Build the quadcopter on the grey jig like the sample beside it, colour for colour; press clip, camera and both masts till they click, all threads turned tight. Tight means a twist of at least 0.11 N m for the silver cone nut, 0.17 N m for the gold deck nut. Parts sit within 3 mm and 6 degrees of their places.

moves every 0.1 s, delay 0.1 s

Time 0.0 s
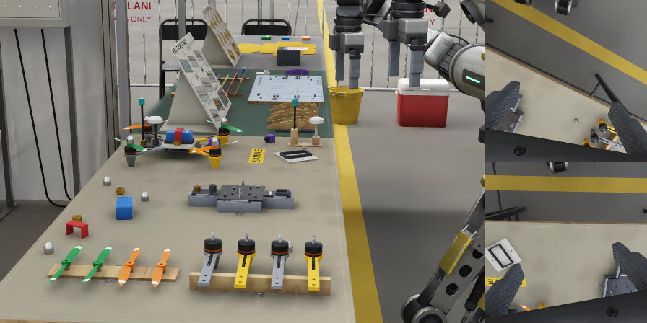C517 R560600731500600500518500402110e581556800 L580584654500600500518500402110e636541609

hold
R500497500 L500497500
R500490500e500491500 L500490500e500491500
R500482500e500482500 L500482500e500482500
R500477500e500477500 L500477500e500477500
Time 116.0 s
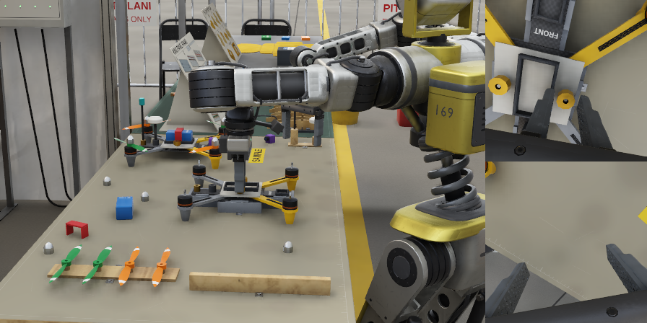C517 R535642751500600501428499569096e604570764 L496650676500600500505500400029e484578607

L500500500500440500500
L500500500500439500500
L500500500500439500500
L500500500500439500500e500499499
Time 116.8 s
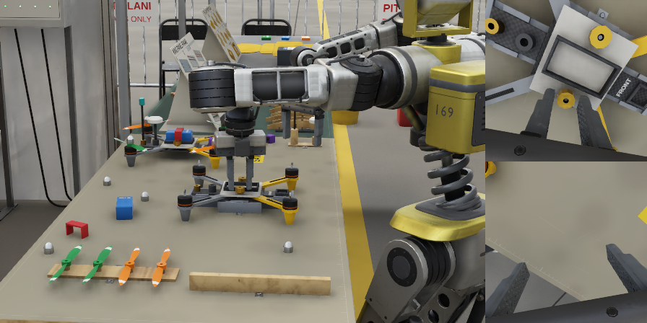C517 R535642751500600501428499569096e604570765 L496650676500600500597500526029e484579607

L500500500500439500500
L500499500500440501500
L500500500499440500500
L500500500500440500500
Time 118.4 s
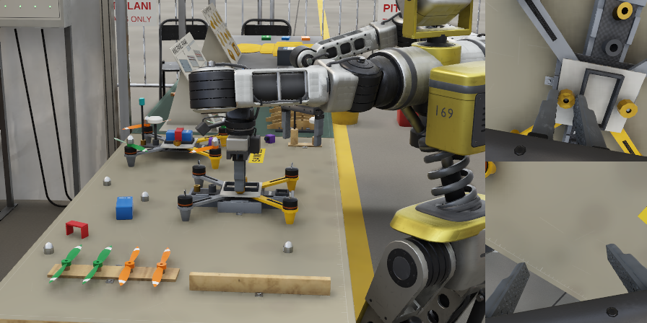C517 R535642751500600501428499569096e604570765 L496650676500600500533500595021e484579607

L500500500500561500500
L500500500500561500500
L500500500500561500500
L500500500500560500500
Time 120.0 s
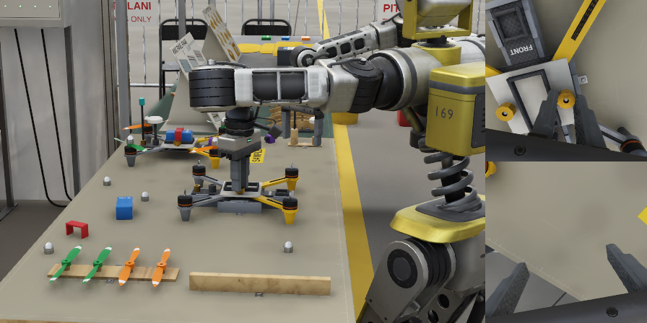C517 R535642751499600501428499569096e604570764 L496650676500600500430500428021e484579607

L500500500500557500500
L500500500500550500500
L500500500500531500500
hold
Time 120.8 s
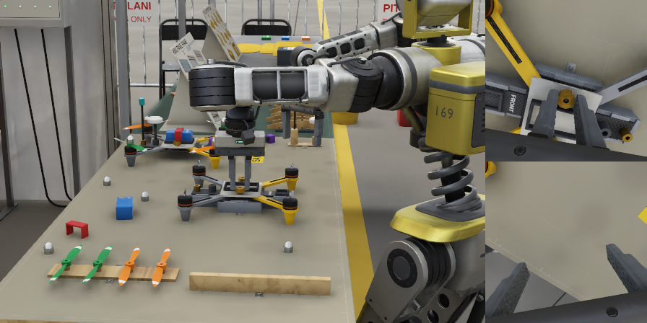C517 R535642751500600501428499569096e604570764 L496650676500600500400500501022e484578607

hold
hold
L500500500500489500500
L500500500500470500500
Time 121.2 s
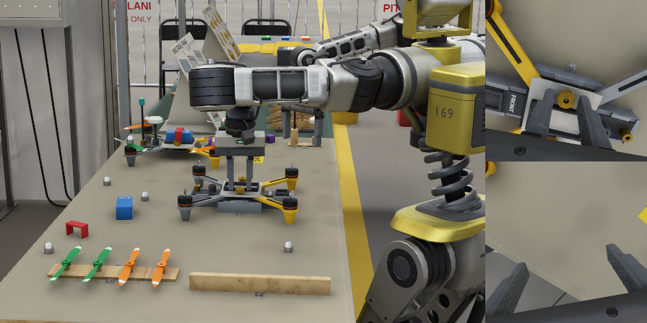C517 R535642751500600501428499569096e604570764 L496650676500600500400500499029e484578607

L500500500500453500500
L500500500500444500500e500499499
L500500500500441500500
L500500500500440500500
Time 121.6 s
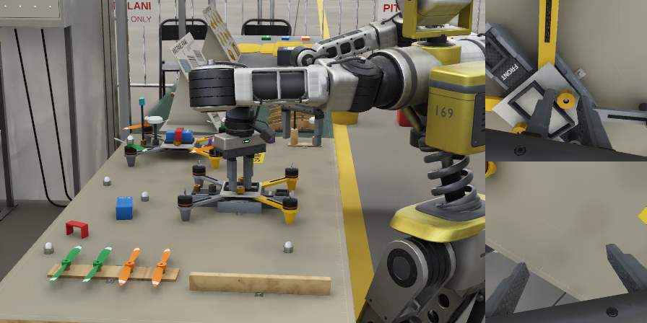C517 R535642751499600501428499569096e604570764 L496650676500600500432500427029e484578607

L500500500500439500500
L500500500500439500500e501497500
L500500500500440500500
L500499500500440500500
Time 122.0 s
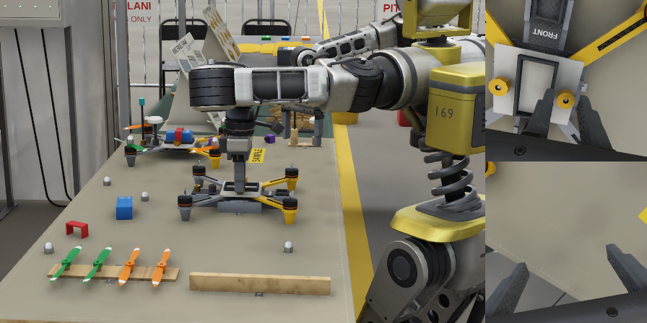C517 R535642751500600501428499569096e604570764 L496650676500600500503500400029e484578607

L500500500500439500500
L500500500500439500500
L500500500500440500500
L500500500500440500500e500499501
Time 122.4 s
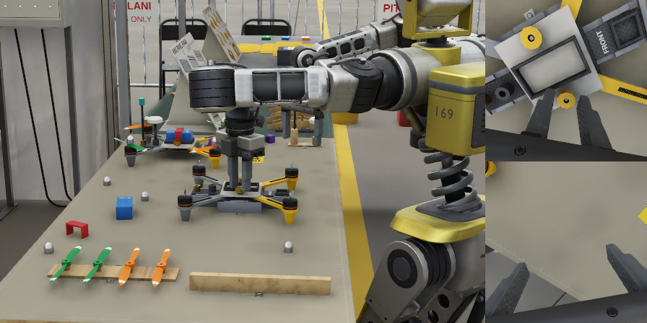C517 R535642751499600501428499569096e604570764 L496650676500600500580500440029e484579607

L500500500500439500500
L500500500500439500500
L500500500499439500500
L500500500499440500500
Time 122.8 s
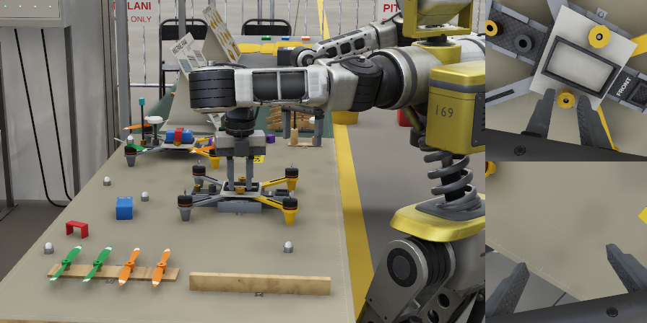C517 R535642751500600501428499569096e604570764 L496650676500600500597500524029e484579607

L500500500500440501500e500498501
L500500500500439501500
L500500500500439500500
L500500500500439500500
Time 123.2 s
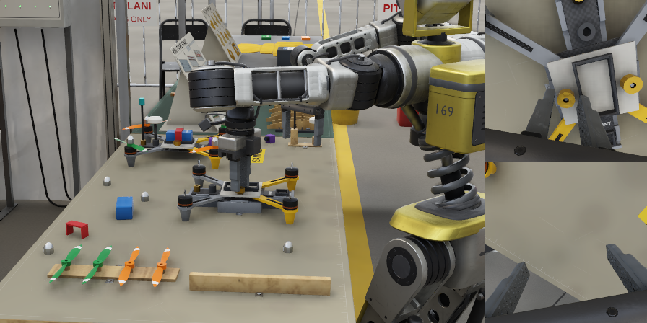C517 R535642751500600501428499569096e604569764 L496650676500600500542500591029e484579607

L500500500500442500500
Re500500499 L500500500500447500500e500498500
L500500500500460500471
L500499500500481500500
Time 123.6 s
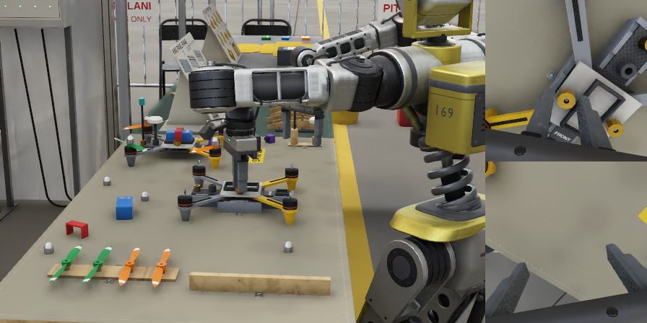C517 R535642751500600501428499569096e604570764 L496650676500600500458500591019e484579607

L500499500500495500500
hold
L500499500500511500500
L500499500500531500500
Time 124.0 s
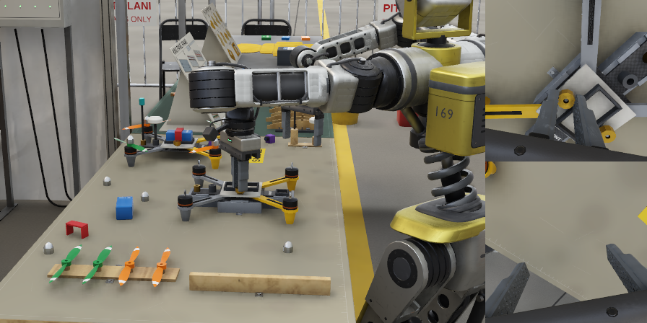C517 R535642751500600501428499569096e604570764 L496650676500600500459500591019e484579607

L500499500500547500500
L500499500500555500500
L500499500500559500500e500498501
L500499500500561500500
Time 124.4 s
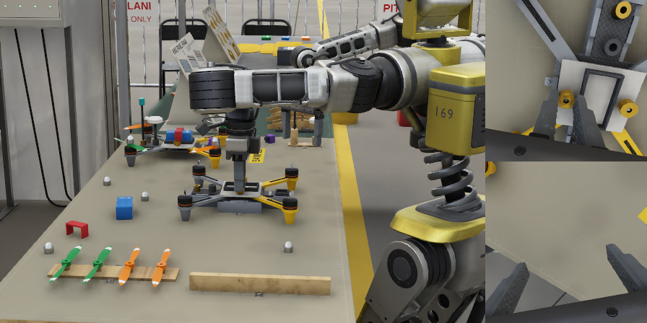C517 R535642751500600501428499569096e604570764 L495650676500600500524500597019e484579607

L500499500500561500500
L500500500500560500500
L500500500500560500500
Re500501500 L500499500500561500500e500497501
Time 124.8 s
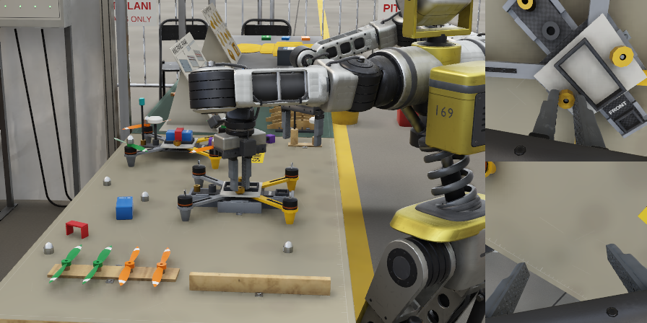C517 R535642751500600501428499569096e604569764 L496650676500600500595500532019e484579607

L500499500500561500500
L500500500500561500500
L500500500500561500500
L500500500500561500500
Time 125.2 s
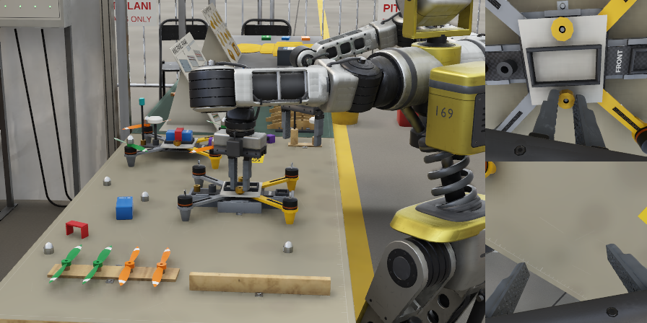C517 R535642751500600501428499569096e604570764 L496650676500600500584500446019e484579607

L500500500499560500500e499498501
Re501503501 L500500500499560500500
L500500500500561499500e501496501
L500500500500561499500
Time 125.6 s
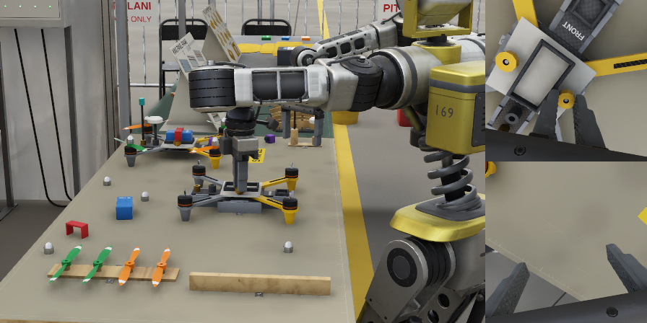C517 R535642751499600501428499569096e604570764 L496650676500600500522500402019e484579607

L500500500500561500500
L500500500500561500500
L500500500500561500500
L500500500500561500500
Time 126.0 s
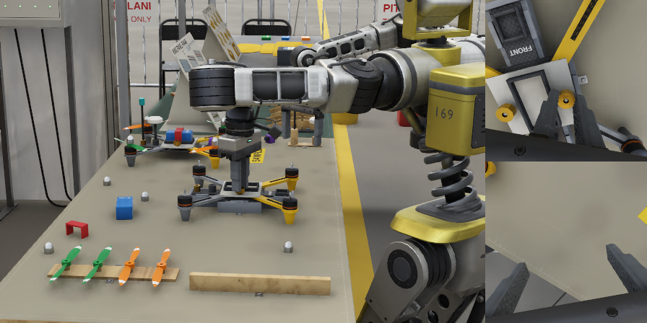C517 R535642751499600501428499569096e604571765 L496650676500600500438500421019e484578607

L500500500500559500500e500497502
L500500500500555500500
L500500500500542500500
L500500500500521500500
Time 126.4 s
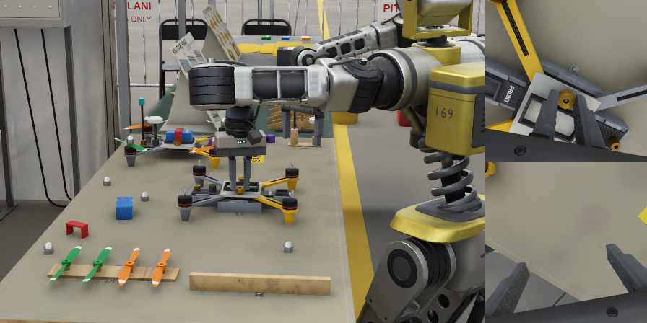C517 R535642751499600501428499569096e604570765 L496650676500600500401500490019e484578607

L500500500500507500500
hold
hold
L500500500500501500510
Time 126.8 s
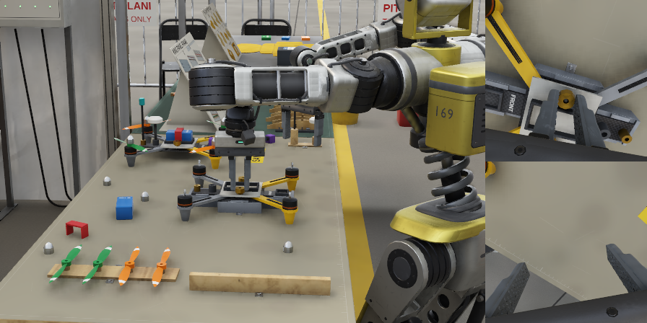C517 R535642751500600501428499569096e604570765 L496650676500600500400500500019e484578607

hold
hold
hold
L500500500500490500500
L500500500500472500500
